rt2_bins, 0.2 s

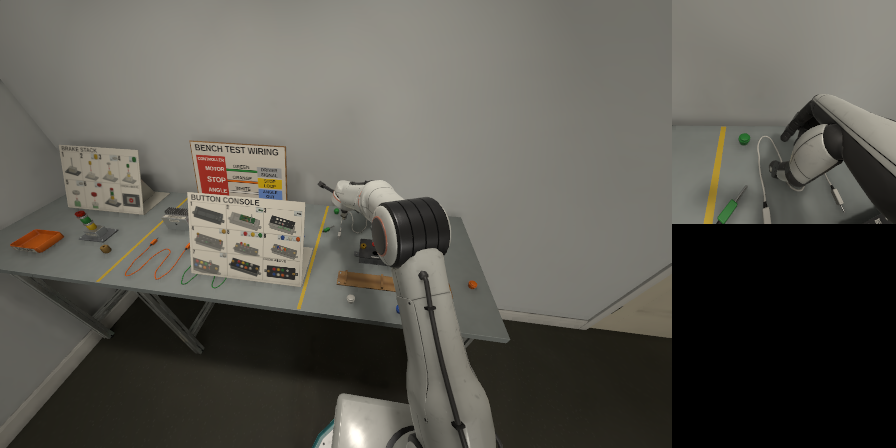R 854 226 931, 27 20 -94, 85 -50 14, 26, tips 21 33 177, 22 100 178, 9 62 105, -14 57 94, -31 55 85. Base. Head 8 41. Camera 26 169 1578, 75 11 -66, 14 -99 0

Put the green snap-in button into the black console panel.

0 151 148 122 138 134 108 206 128 128 128 128 128 128 128 128 128 128 128 128 128 128 128 128 128 128 128 128
